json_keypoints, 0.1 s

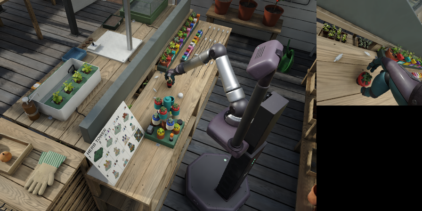R 687 -42 64, 0 0 -100, 100 -9 0, 55, tips 15 11 125, 24 81 126, 6 81 126, -10 40 66, -21 39 60. Base. Camera -344 1018 1461, 48 -44 -75, -65 -76 3
{"arm": {"points": [687.5, -42.1, 184.1, 649.6, -38.5, 64.2, 724.6, -45.0, 64.0], "thumb": [15.5, 11.0, 124.6], "index": [23.8, 81.5, 125.5], "middle": [5.9, 81.1, 125.6], "ring": [-9.5, 40.2, 66.2], "little": [-21.0, 38.7, 59.6]}, "base": [0.0, 0.0, 0.000]}

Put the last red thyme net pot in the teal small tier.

{"arm": {"points": [688.5, -41.7, 167.4, 654.6, -38.5, 47.5, 722.0, -44.4, 47.3], "thumb": [15.5, 15.0, 124.6], "index": [23.8, 76.5, 125.5], "middle": [5.9, 76.1, 125.6], "ring": [-9.6, 40.2, 65.8], "little": [-20.8, 38.6, 59.6]}, "base": [0.0, -0.1, 0.000]}
